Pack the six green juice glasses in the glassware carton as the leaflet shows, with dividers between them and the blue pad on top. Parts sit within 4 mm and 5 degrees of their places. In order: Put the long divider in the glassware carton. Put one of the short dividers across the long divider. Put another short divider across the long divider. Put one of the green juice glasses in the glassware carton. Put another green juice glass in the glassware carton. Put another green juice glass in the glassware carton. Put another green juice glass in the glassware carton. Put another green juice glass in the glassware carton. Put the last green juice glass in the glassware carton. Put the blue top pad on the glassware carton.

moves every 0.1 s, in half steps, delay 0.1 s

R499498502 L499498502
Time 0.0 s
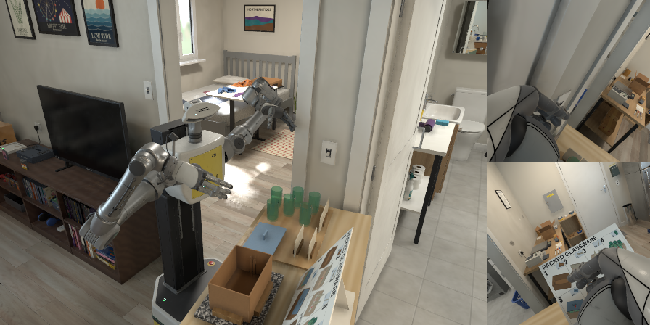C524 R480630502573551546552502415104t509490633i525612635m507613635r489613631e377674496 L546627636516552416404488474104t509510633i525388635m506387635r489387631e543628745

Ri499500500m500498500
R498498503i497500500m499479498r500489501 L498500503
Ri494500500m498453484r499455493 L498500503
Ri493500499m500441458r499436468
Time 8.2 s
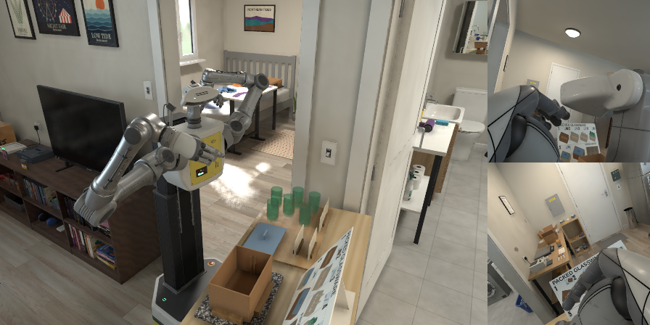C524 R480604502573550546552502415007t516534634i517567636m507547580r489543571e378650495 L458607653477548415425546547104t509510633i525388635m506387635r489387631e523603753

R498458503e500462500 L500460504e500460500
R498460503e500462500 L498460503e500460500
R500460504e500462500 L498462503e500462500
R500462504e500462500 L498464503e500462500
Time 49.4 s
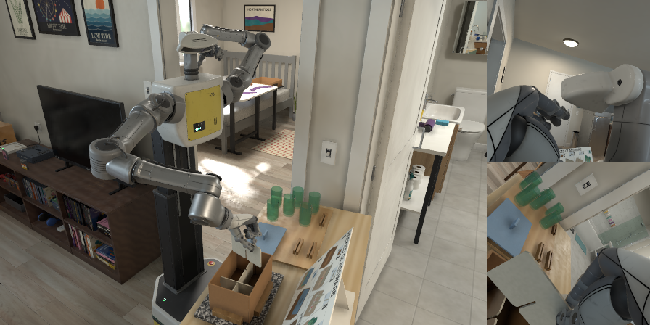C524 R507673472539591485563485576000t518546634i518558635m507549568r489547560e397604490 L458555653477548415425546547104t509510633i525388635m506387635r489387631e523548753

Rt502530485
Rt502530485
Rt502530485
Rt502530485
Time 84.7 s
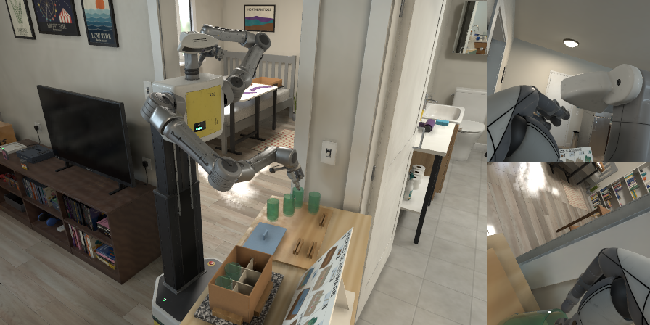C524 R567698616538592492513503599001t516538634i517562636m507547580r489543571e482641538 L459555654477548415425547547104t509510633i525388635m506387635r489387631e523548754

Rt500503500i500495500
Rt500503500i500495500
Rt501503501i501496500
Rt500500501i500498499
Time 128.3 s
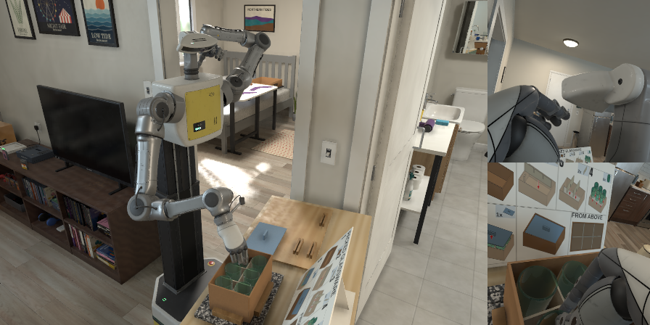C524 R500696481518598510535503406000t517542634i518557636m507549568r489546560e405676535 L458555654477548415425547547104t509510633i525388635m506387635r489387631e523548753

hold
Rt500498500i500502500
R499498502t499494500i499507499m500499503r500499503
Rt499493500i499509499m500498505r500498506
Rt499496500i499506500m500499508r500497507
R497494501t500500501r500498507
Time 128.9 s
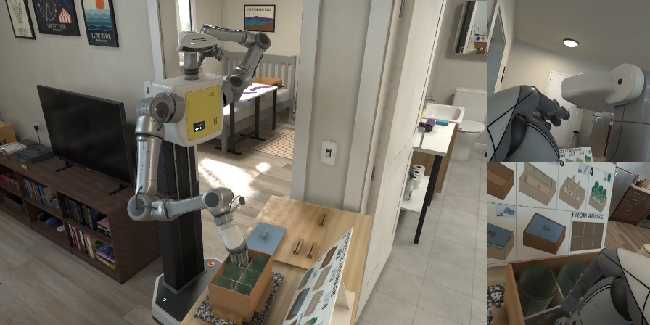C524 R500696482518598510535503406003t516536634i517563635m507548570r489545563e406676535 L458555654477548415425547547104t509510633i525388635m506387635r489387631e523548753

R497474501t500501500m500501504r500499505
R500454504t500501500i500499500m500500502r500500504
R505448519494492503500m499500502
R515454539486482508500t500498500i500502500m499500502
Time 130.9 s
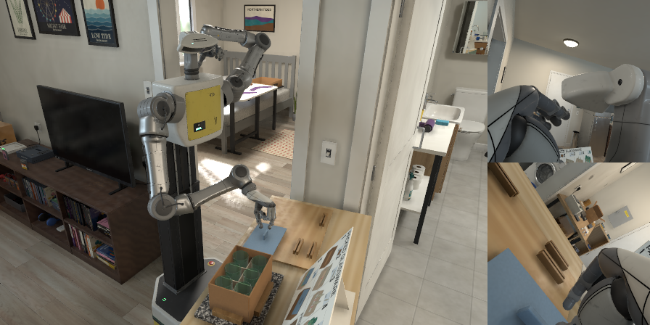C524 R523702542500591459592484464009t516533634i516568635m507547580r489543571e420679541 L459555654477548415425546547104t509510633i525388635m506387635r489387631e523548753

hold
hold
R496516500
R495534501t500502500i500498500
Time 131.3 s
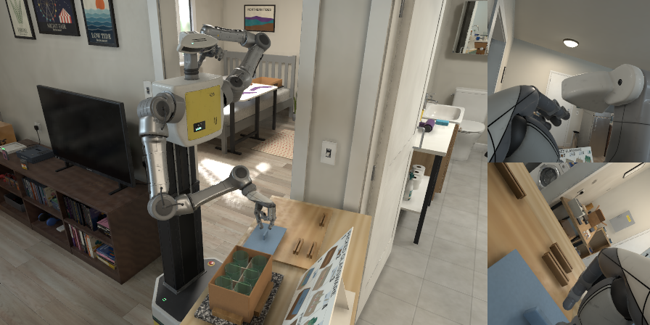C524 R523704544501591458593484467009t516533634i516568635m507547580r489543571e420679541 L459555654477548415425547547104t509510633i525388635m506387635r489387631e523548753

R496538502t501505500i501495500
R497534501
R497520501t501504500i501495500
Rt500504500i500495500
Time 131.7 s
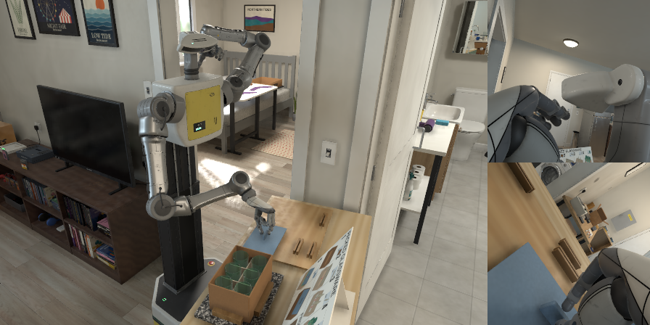C524 R523711544501591458593484467004t516536634i517565636m507547580r489543571e418681543 L459555654477548415425547547104t509510633i525388635m506387635r489387631e523548753

Rt500504500i500495500
Ri500495500
Rt500505498i501493497
Rt502517493i504481492m500500497r500501497
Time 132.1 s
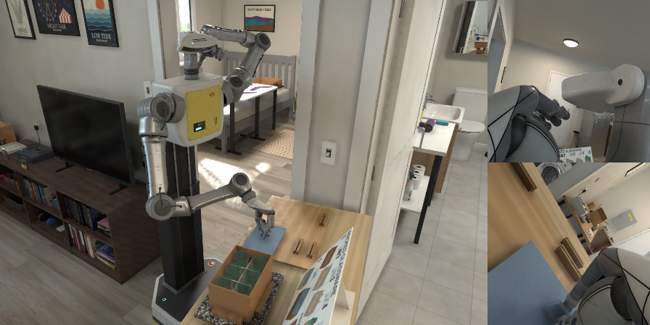C524 R523713544501591458593484467000t517539635i517561636m507547580r489543571e417681544 L459555654477548415425546547104t509510633i525388635m506387635r489387631e523548753

Rt503529487i506472485r500500497
Rt504532485i506471484m500500496r500500497
R497494498t504531486i504471484m500500497r500500497e502496492
R497474498t504531486m500500497r500500497e505494487
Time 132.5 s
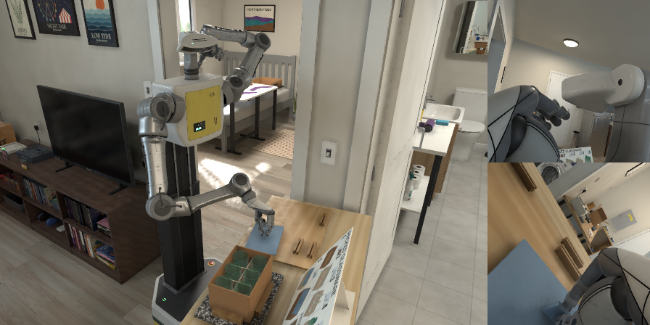C524 R523713544501591458593484467000t517540634i519558635m507547577r489544569e417681544 L459555654477548415425546547104t509510633i525388635m506387635r489387631e523548753

R496452495t504531486m500500497r500500497e508492486
R490430481t504531485i506472485m500500497r500501497e508486479
R486416464t504531485m500500497r500501497e505482468
R481420450t504531485m500500497r500501497e499476458
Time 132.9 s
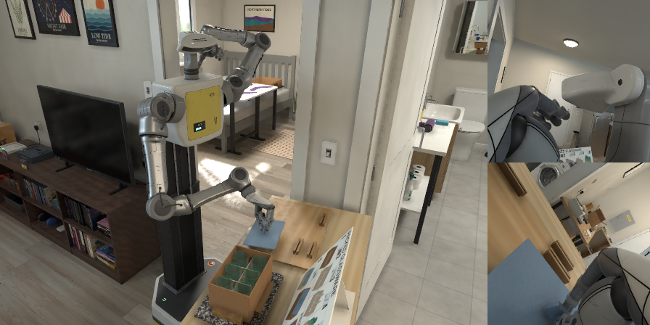C524 R522703542501591458593484467000t517540634i518558635m507548573r489544565e418679540 L459555654477548415425546547104t509510633i525388635m506387635r489387631e523548753

R477428436t504530486m500500497r500501497
R474438425t504530486m500500497
R471446418t504530486m500501497r500501498
R469456413t504531486r500501499
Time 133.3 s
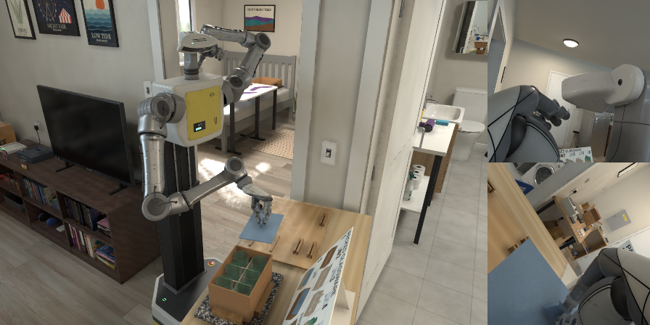C524 R518687529501591458593484467000t517541634i518558635m507548570r489545561e416673530 L459555654477548415425546547104t509510633i525388635m506387635r489387631e523548753

R469464410t504531486e457458450
R469470410t504531486e454456452
R467476409t504531486e452456459
R466482407t504531486
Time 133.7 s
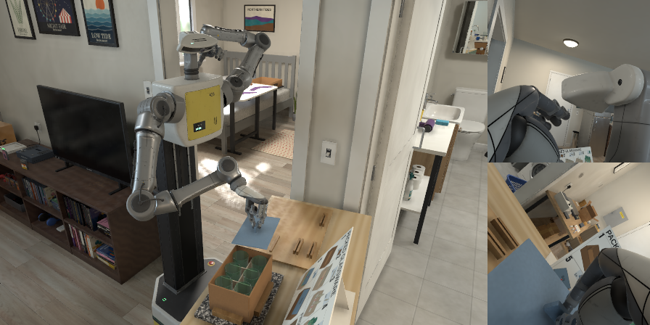C524 R512679509501591458593484467000t517541634i518558635m507549568r489546560e407664519 L458555654477548415425547547104t509510633i525388635m506387635r489387631e523548753

R467486405t504531485
R466492407t504531485
R466500407t504531485
R469510410t504531485
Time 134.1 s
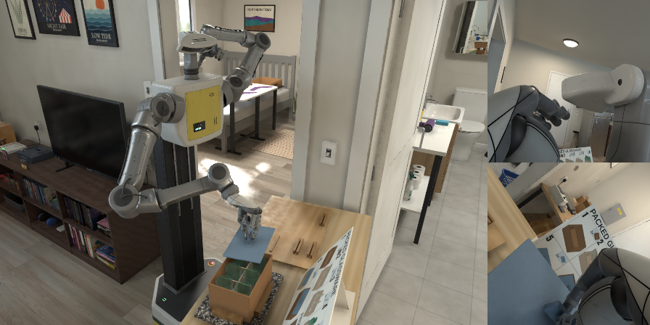C524 R505677488500591458593484467000t517541634i518558635m507549568r489546560e396655512 L458555654477548415425547547104t509510633i525388635m506387635r489387631e523548753

R471516418t504531486
R479524441t504531486
R488528470t504531486
R493516489t504531485
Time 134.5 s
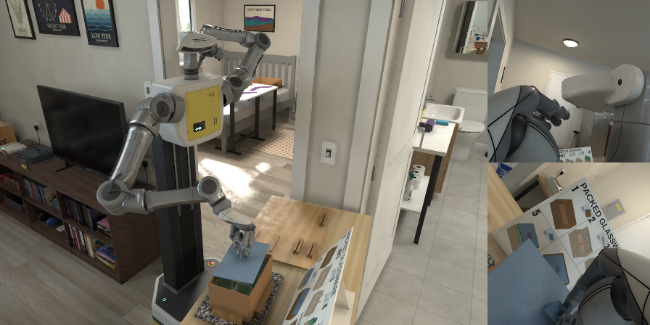C524 R500680472500591458593484467000t517541634i518558635m507549568r489546560e389650510 L458555653477548415425547547104t509510633i525388635m506387635r489387631e523548753

R498504499t504531485
Rt504531485
Rt504531485
Rt504531485
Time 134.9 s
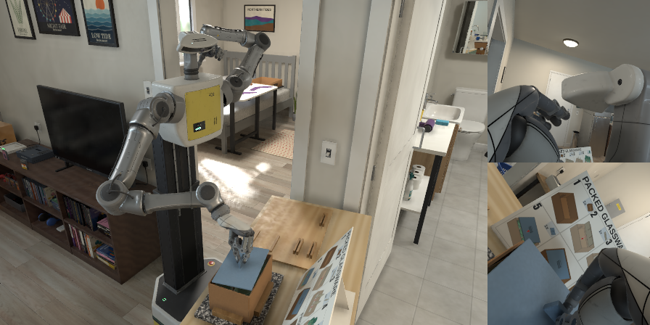C524 R499683469501591458593484467000t517541634i518558635m507549568r489546560e389651511 L458555654477548415425547547104t509510633i525388635m506387635r489387631e523548753

Rt504531485
Rt504531485
R500498504t504531485
Rt504531485
Rt504531485
Rt504531485
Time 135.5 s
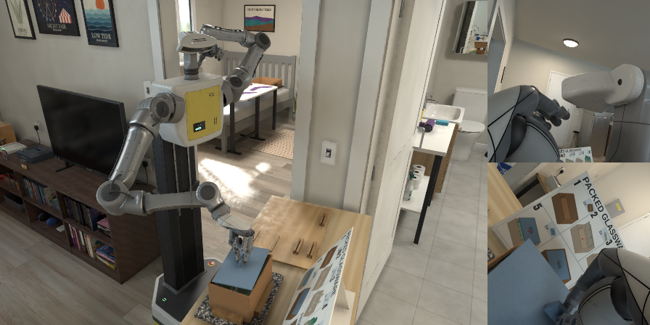C524 R499683469501591458593484467000t517541634i518558635m507549568r489546560e389651511 L458555654477548415425547547104t509510633i525388635m506387635r489387631e523548753

Rt504531485
R499500502502504501500t504531485
R500502500506512506500t504531485
R500504500505512507500t504531485
Rt504531485
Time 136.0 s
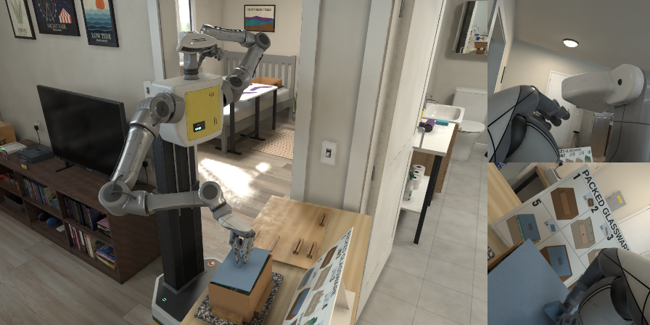C524 R499684469496592460591487462000t517541634i518558635m507549568r489546560e391651511 L458555653477548415425547547104t509510633i525388635m506387635r489387631e523548753

Rt504531485
Rt504531485
Rt504531485
Rt504531485
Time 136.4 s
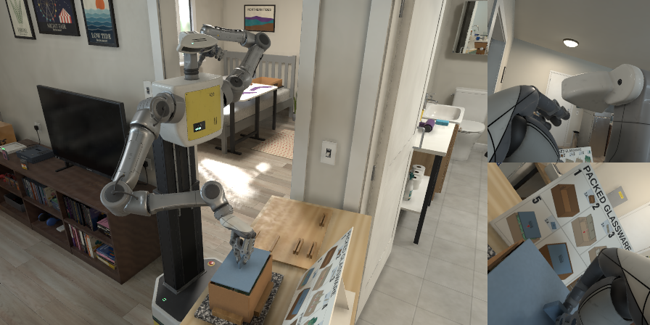C524 R499684469495592461591488461000t517541634i518558635m507549568r489546560e392651511 L458555654477548415425547547104t509510633i525388635m506387635r489387631e523548753

Rt504531485
R500502500t504531485
R498504499t504531485
R497508501t504531485
R499512502t504531485
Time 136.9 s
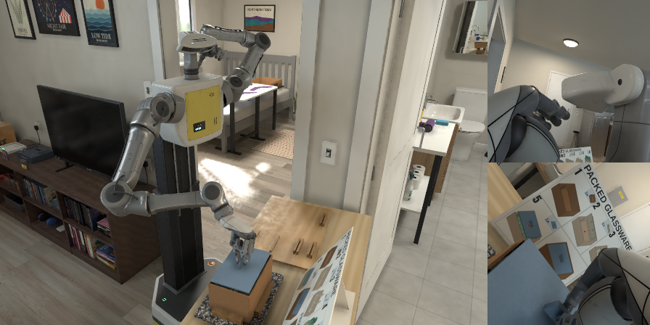C524 R499685469495592461591488461000t517541634i518558635m507549568r489546560e392652511 L458555653477548415425547547104t509510633i525388635m506387635r489387631e523548753

R499514502t504531485
R497514501t504531485
R498508503t504531485
Rt504531485
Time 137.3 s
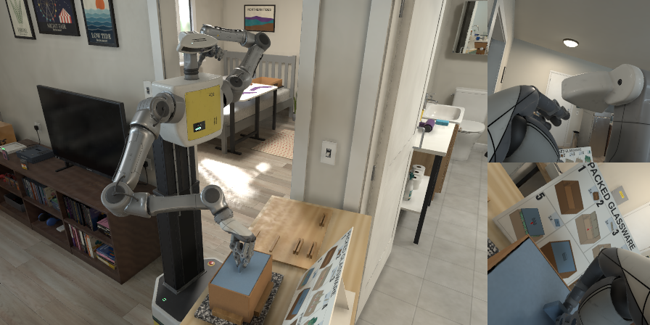C524 R499688469495592461591488461000t517541634i518558635m507549568r489546560e392653512 L458555654477548415425547547104t509510633i525388635m506387635r489387631e523548753

R499498502t504531485
Rt504531485
Rt502524490i504478490
Rt501508497i502492497
R499496502t500499500i500501500
hold
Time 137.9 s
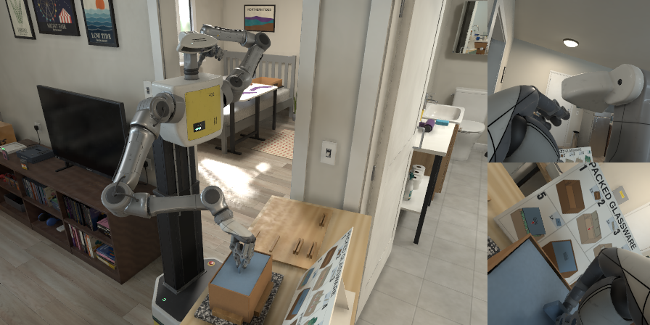C524 R499688469495592461591488461000t517541634i518559635m507549568r489546560e392653512 L458555654477548415425547547104t509510633i525388635m506387635r489387631e523548753

Rt500499500
Ri500500499
Rt500498500i500502500
Rt499494500i499507500m500499503r500499503
Rt499494500i498508500m500500505r500498506
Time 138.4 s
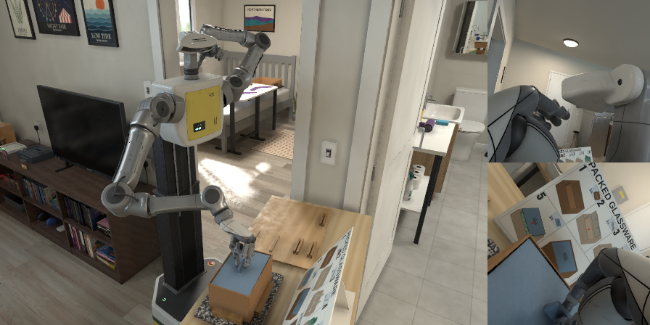C524 R499688469495592461591488461001t516538634i518561635m507549568r489546560e392653512 L458555653477548415425547547104t509510633i525388635m506387635r489387631e523548753

Rt500496500i499506500m500499508r500497507
R497494501t500499500m500500505r500498507
R497478501m500501504r500499505e501484487
R498458503m500500502r500500504
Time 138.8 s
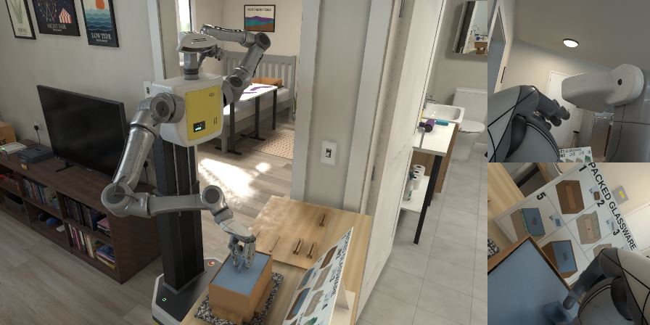C524 R499688469495592461591488461010t516532634i517568635m507548574r489544566e392653512 L458555654477548415425547547104t509510633i525388635m506387635r489387631e523548753

R495440513m500500502
R490428525t500498500i500503500m499500502
R485422538t499494500i499506500m499500502
R482420547t498491500i499509500
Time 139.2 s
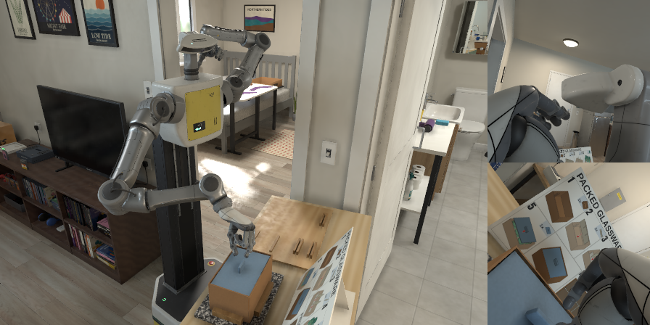C524 R498676472495592460591488461010t516532634i517569635m507548577r489543571e391648508 L458555653477548415425546547104t509510633i525388635m506387635r489387631e523548753

R481430553t498490500i499510500m500499501
R482444552m500499501
R486470540i500504500m500499501
R489492526501502503500
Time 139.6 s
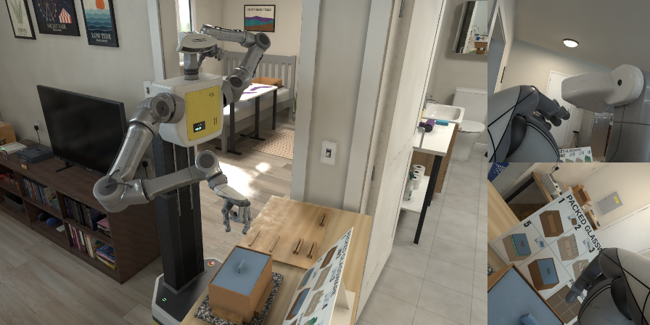C524 R494661482495592460591488461025t514522634i516580635m507547579r489543571e389644506 L458555654477548415425547547104t509510633i525388635m506387635r489387631e523548753

Rt500499500m500500501
R498498503
hold
hold
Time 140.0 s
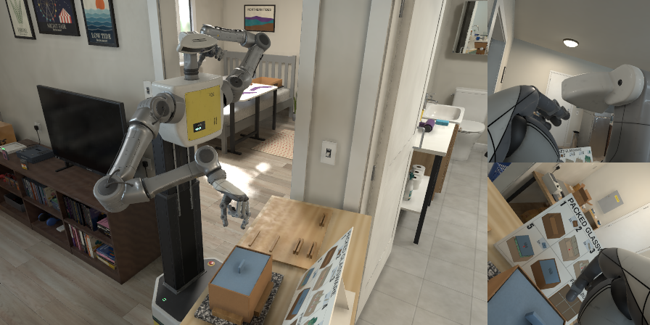C524 R493661485494592460591489460027t514521634i516581635m507547580r489543571e390644506 L458555653477548415425546547104t509510633i525388635m506387635r489387631e523548753

hold
hold
hold
hold
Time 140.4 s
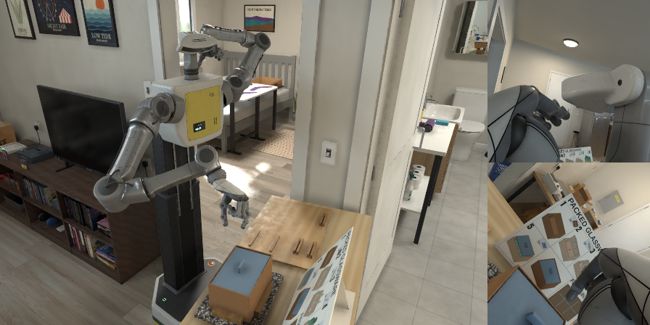C524 R493661485494592461591489460028t514520634i516581635m507547580r489543571e390644506 L458555654477548415425547547104t509510633i525388635m506387635r489387631e523548753

hold
hold
hold
hold
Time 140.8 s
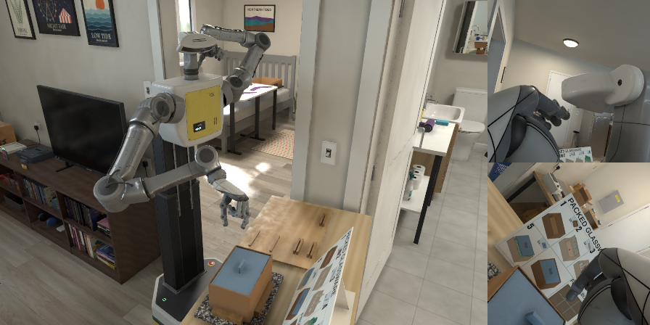C524 R493661485494592461591489460028t514520634i516581635m507547580r489543571e390644506 L458555653477548415425547547104t509510633i525388635m506387635r489387631e523548753

done
